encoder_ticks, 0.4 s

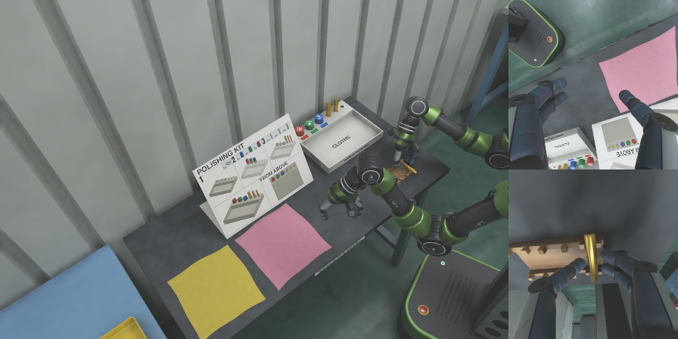R joints -5 4 110 43 -103 136, 442 -99 895, -26 9 -96, -35 -94 1, 22, tips 0 -20 146, 12 19 147, -12 19 147. L joints 11 19 124 -19 -106 -163, 525 342 1062, 0 0 -100, 77 64 0, 76, tips 0 47 146, 12 -46 147, -12 -46 147. Torso joints 635. Base. Camera 252 1103 2321, 38 -49 -78, -84 -53 -8
1991,2099,3295,2540,878,3595,22,0,-20,146,12,19,147,-12,19,147,2173,2266,3458,1835,845,199,76,0,47,146,12,-46,147,-12,-46,147,635,0,0,2048

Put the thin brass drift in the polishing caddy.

1991,2095,3288,2539,887,3587,20,0,-18,146,12,17,147,-12,16,147,2173,2266,3457,1835,845,199,76,0,47,146,12,-46,147,-12,-46,147,635,0,0,2048
